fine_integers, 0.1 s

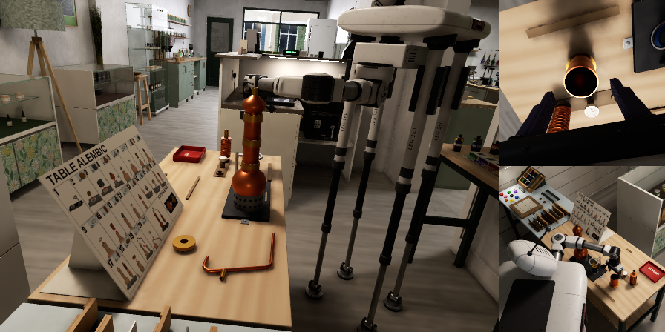R 538 -335 148, 0 0 -100, 71 70 0, 78. Base. Camera 1415 631 511, -63 -69 -35, -75 66 6
53844,-33514,14781,12121,28978,32,7784,0,0,0

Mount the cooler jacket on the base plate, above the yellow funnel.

53747,-33534,14081,12130,28974,6,7784,10,-7,-2
